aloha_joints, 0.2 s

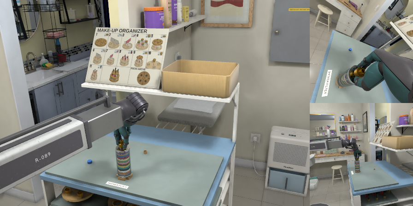R joints 15 93 122 36 -85 -79, 666 -54 175, 0 0 -100, 46 89 0, 27, tips 15 24 122, 24 65 123, 6 66 123, -9 32 78, -18 32 70. Torso joints 697. Base. Camera -277 -718 775, 83 44 -35, 46 -89 -4
[0.268, 1.625, 0.122, 0.628, -1.492, -1.372, 0.29, 0.015, 0.024, 0.122, 0.024, 0.065, 0.123, 0.006, 0.066, 0.123, -0.009, 0.032, 0.078, -0.018, 0.032, 0.070, 0.697, 0.000, 0.000, 0.000]

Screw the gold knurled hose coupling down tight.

[0.269, 1.625, 0.121, 0.627, -1.486, -1.366, 0.09, 0.016, 0.041, 0.117, 0.023, 0.055, 0.121, 0.006, 0.062, 0.121, -0.009, 0.031, 0.074, -0.017, 0.032, 0.067, 0.697, 0.000, 0.000, 0.000]
